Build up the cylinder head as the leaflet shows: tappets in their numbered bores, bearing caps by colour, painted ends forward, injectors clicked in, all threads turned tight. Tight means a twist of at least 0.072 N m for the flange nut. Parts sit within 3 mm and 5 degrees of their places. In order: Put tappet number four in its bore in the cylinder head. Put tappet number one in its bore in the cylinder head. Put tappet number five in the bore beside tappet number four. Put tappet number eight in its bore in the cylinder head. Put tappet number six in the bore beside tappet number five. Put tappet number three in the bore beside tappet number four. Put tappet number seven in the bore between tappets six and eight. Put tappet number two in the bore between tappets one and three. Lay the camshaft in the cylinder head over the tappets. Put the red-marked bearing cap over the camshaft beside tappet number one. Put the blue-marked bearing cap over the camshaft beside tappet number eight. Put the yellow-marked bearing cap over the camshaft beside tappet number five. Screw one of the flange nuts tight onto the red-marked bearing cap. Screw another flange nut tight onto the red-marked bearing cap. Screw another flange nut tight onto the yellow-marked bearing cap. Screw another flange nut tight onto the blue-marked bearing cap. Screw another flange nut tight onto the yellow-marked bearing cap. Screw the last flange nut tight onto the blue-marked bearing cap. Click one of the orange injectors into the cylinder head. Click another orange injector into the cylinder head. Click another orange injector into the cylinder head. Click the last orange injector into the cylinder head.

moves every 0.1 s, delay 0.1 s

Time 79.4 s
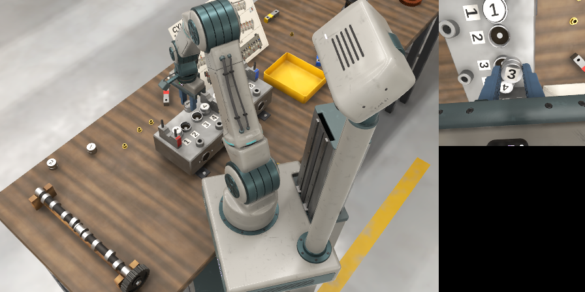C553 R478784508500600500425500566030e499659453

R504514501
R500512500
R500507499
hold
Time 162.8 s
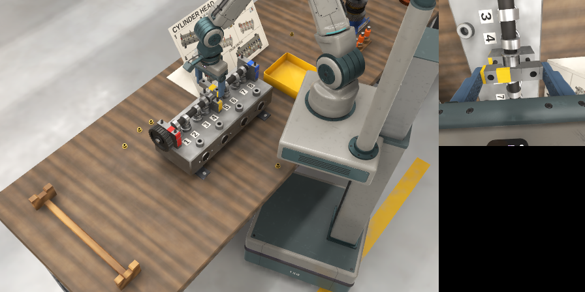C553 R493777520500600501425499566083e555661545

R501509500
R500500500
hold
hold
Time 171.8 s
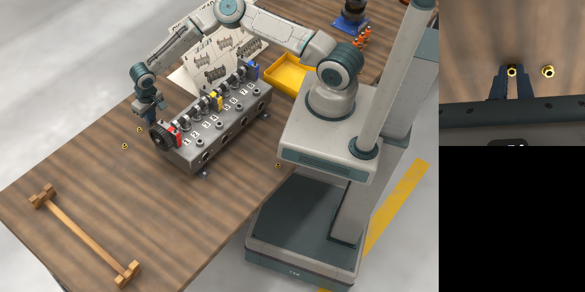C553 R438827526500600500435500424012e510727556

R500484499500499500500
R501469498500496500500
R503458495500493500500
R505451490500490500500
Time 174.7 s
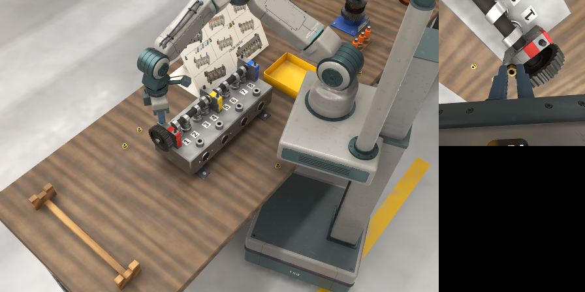C553 R456778487500600500522500403012e516698547

R500506500
R500506500
R500506500
R500500500
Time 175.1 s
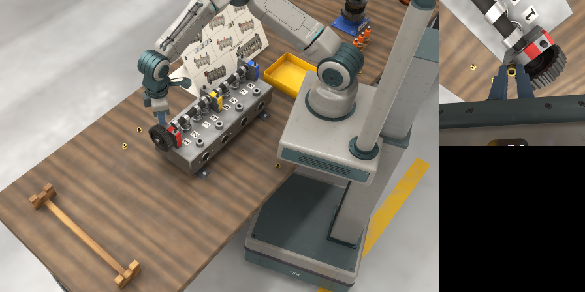C553 R456779487500600500522500403012e516698547

hold
hold
hold
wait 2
R500500500500502500500
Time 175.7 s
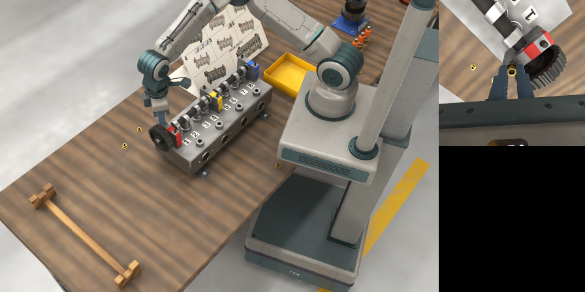C553 R456779487500600500522500403012e516698547

R500500500500512500500
R500500500500525500500
R500500500500540500500
R500501500500551500500e504487490
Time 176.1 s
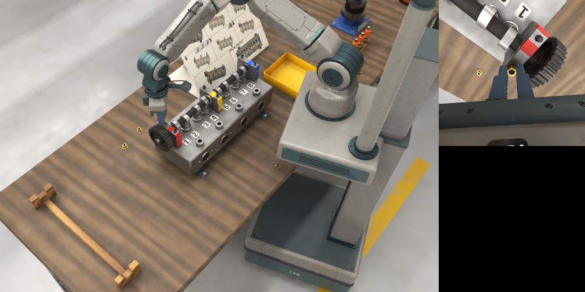C553 R455779487500600500488500401012e517695545

R500501500500556500500
R500501500500557500500
R500501500500557500500e504486487
R500501499500557500500
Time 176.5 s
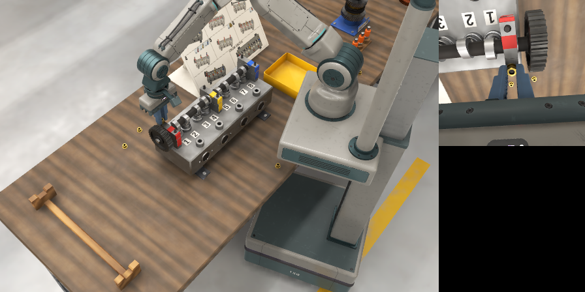C553 R455779487500600500419500441012e519689540

R500501499500557500500
R500501499501558500500
R500501499501557500500e504488485
R500501500500557500500
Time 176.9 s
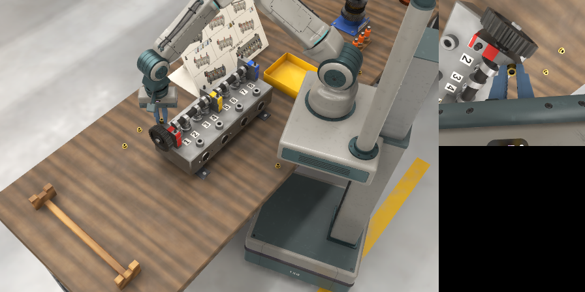C553 R455779487500600500402500520012e521683533

R500501500500557500500
R500501500500557500500
R500501500500557500500
R500501500501557500500
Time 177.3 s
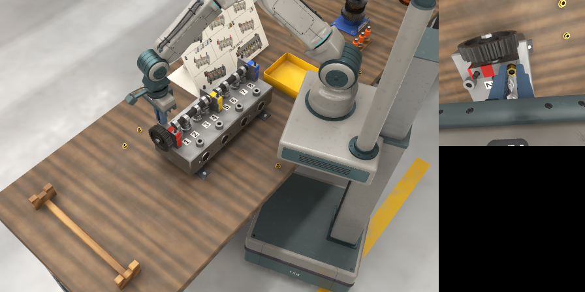C553 R455779487500600500440500580012e522679528

R500501500501557500500e504493484
R500501500500557500500
R500501500500557500500
R501501500501557500500
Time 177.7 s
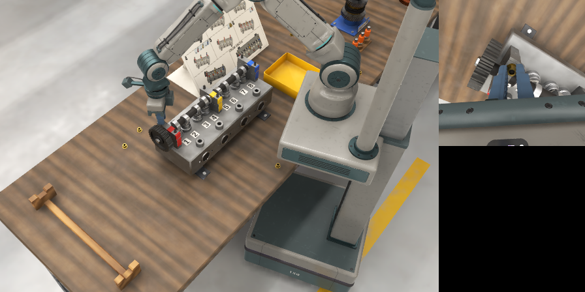C553 R455779487500600500519500598012e524676521

R501501500501557500500
R501501500501557500500
R501501500501557500500e503497485
R501501500501557500500
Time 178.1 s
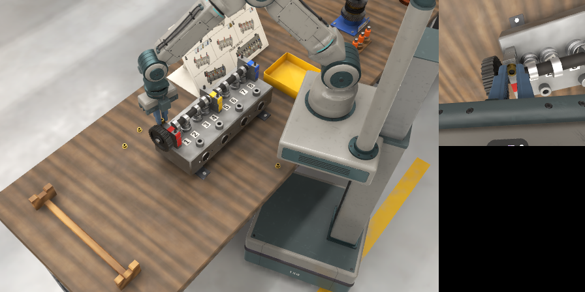C553 R455779487500600500590500543012e526673511

R501501500500557500500
R501501500500557500500
R501501500501557500500
R502502500501557500500
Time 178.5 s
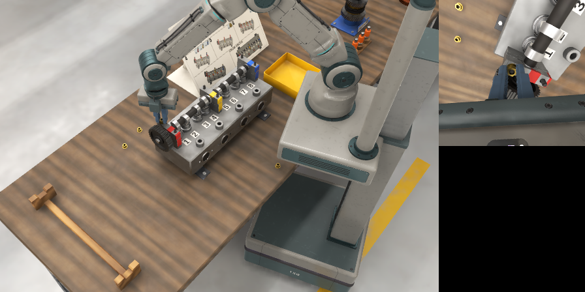C553 R455779487500600499593500462012e527672504

R502502500501557500500
R502502500501556500500
R502502500501547499500e503502480
R502502500501535499510e503503476
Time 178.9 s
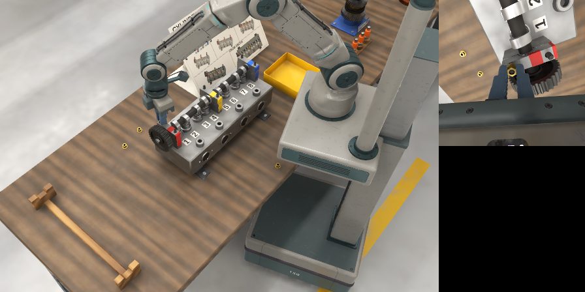C553 R455779487499600500546500411012e528672498

R502502500500519499500
R502502500500507500500
R500500502
R500499501501498500500
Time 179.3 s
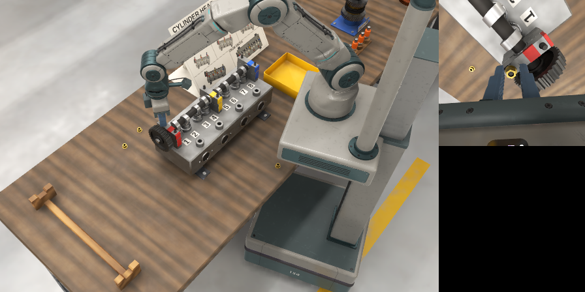C553 R456780487500600499522499403022e529673492

R500499500500487499500e500501494
R500500500500473500500
R500500500500459500500
R500500500499449500500
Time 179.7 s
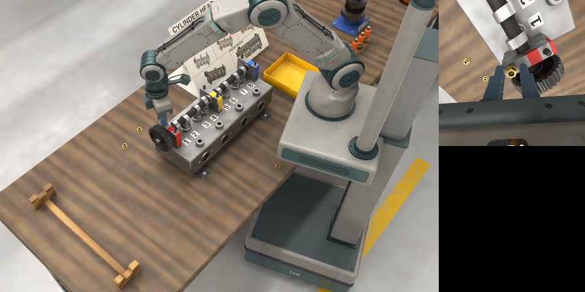C553 R456780487500600500555500416022e529672492

R499500500499444500500
R500500500499443500500
R500499500500443500500
R500499501500443500500
